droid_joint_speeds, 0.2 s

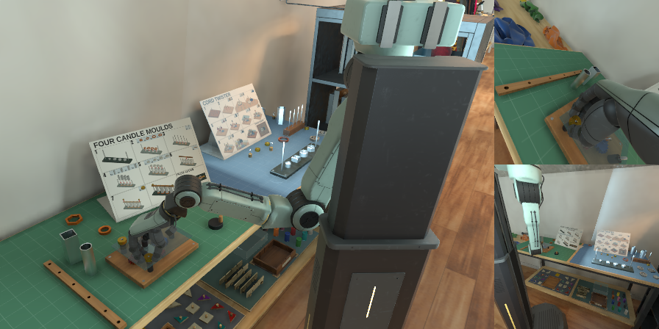R joints -99 15 98 -14 -78 22, 13 587 76, -1 0 -100, 24 97 0, 16, tips 19 39 148, 32 72 149, 7 75 149, -13 51 67. Torso joints 730. Base. Camera -801 357 821, 88 -5 -47, -4 -100 3

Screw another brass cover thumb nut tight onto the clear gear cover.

[-0.34, 0.18, -0.26, -0.89, -0.47, 1.49, 0.99, -0.002, -0.006, 0.004, 0.000, 0.000, 0.000, 0.000, 0.000, 0.000, 0.000, 0.000, 0.000, 0.000, 0.000, 0.000, 0.00]
